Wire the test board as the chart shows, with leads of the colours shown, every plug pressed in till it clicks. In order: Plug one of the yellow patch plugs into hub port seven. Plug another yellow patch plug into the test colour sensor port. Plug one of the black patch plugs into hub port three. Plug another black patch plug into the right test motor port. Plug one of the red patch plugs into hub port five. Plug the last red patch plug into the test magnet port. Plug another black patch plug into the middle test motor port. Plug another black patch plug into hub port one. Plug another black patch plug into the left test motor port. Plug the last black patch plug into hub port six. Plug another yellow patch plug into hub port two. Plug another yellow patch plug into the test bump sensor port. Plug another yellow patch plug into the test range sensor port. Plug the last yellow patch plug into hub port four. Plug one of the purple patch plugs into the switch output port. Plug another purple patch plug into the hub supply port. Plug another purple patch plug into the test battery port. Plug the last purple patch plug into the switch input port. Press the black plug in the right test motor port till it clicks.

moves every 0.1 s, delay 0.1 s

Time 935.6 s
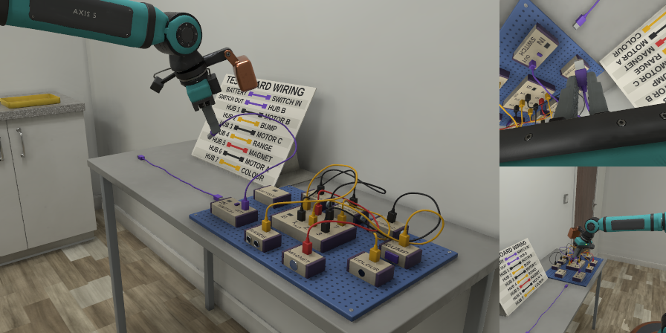C518 R482557500533590528479478595014

R548505456501484478500
R546512456501484477500
R542523459501484478500
R538532462500485478500
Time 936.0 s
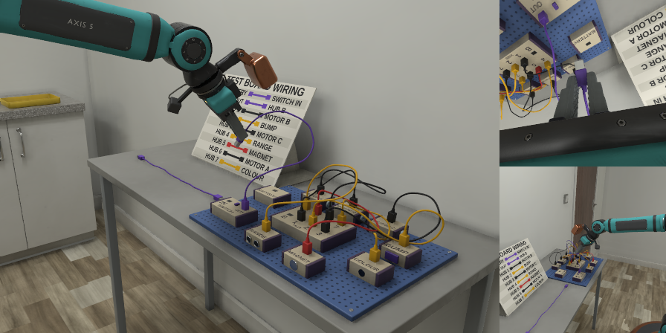C518 R497558486547581536457485589014

R536541467500487481500
R535547472500489483500
R538550480500492488500
R541552488500495492500
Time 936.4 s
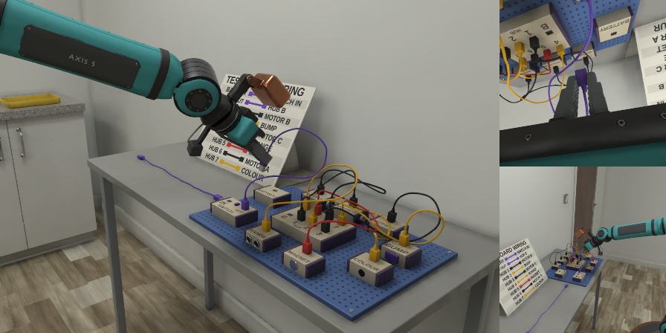C518 R509569476557569544442496581014

R538549496
R530543501
R518529502
R508516502
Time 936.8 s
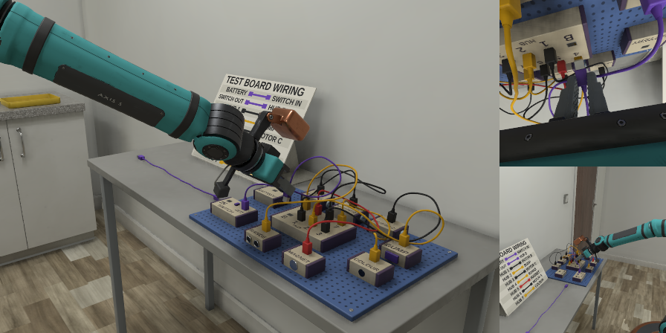C518 R521585473559566547438500578014

hold
hold
hold
hold
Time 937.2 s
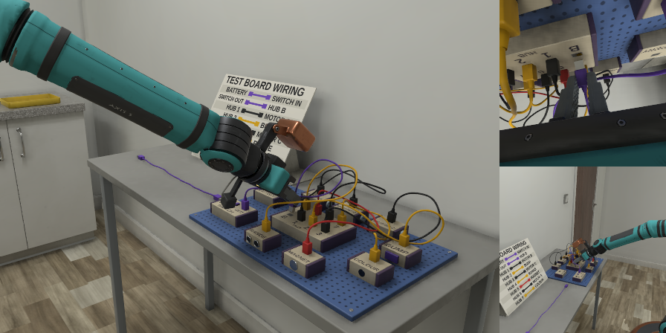C518 R523590474559565547438500578014

R498500499500500500506
R498502499
R498503498
R498503499
